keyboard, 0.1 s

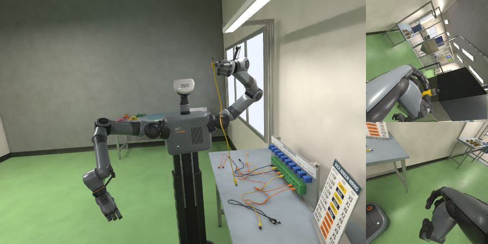R -381 656 993, 10 91 40, 50 31 -81, 12, tips 18 26 107, 26 66 109, 6 44 75, -13 40 67. L 141 -17 1105, -97 -14 -20, -14 -33 93, 2, tips 17 -32 108, 25 -55 109, 6 -45 63, -14 -43 56. Base. Camera 849, -2 22 98, 100 9 0

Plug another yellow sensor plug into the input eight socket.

L> x1
